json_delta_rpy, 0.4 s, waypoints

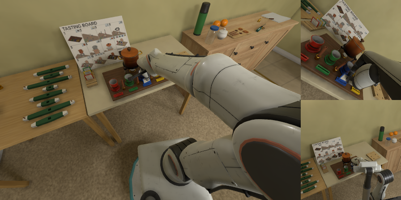R 548 76 94, 18 -14 -97, 97 21 15, 0, tips 22 58 176, 24 77 178, 9 64 89, -15 61 79, -31 59 72. Base. Camera 12 144 614, 57 -10 -82, -17 -99 0

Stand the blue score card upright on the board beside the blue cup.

{"arm": {"position": {"x": 0.4, "y": -0.7, "z": -2.8}, "rotation": {"roll": -0.1, "pitch": -0.1, "yaw": 0.0}, "thumb": {"thumb_x": 2.6, "thumb_y": 15.2, "thumb_z": -5.1}, "index": {"index_x": 2.4, "index_y": -15.5, "index_z": -5.8}, "middle": {"middle_x": 0.0, "middle_y": 0.0, "middle_z": -0.1}, "ring": {"ring_x": 0.4, "ring_y": -0.1, "ring_z": -0.1}, "little": {"little_x": 0.7, "little_y": -0.1, "little_z": 0.1}}, "base": {"forward": -0.2, "left": 0.1, "turn_left": 0.0}}
